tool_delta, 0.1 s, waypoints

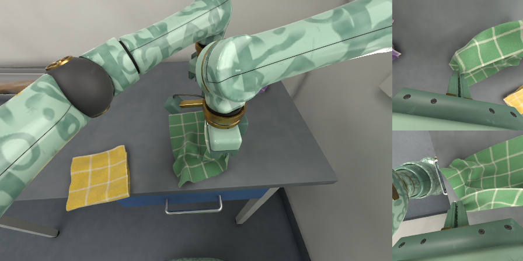R 44 344 209, -1 100 1, -7 -1 100, 3. L 31 349 416, -1 100 0, -59 0 -81, 2. Base. Head 0 52. Camera 1323, 0 79 61, 100 0 0

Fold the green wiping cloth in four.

R476500526500500500503 L517485524501500500498 B500500501 E504500
